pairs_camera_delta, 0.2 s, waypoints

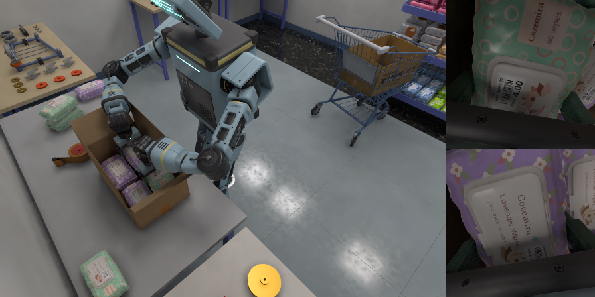R -438 14 1332, 6 65 75, -75 53 -40, 97. L -297 129 1225, 5 64 76, -75 53 -40, 94. Base. Camera 1098, -1 -68 -73

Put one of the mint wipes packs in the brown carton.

R: position x=+1 y=-2 z=-1 rotation rx=+0.3 ry=+0.0 rz=+0.0 grip=-3 | L: position x=-1 y=-2 z=-2 rotation rx=-0.2 ry=+0.0 rz=+0.1 grip=-4 | base forward=+0 left=+0 turn_left=+0.0
